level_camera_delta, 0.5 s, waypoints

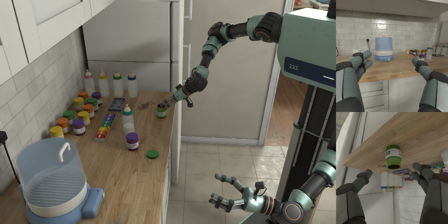R 8 741 1343, -56 71 44, -62 -1 -78, 89, tips 0 -53 145, 12 52 147, -12 52 146. L 159 697 689, -94 -21 27, 26 5 96, 89, tips 0 54 145, 12 -52 147, -12 -52 146. Camera 1753, 0 51 86, 100 0 0

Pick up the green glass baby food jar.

R479527513500500500485t500507500i500492500m500491500 L500500500500500500501t500501500i500499500m500500500
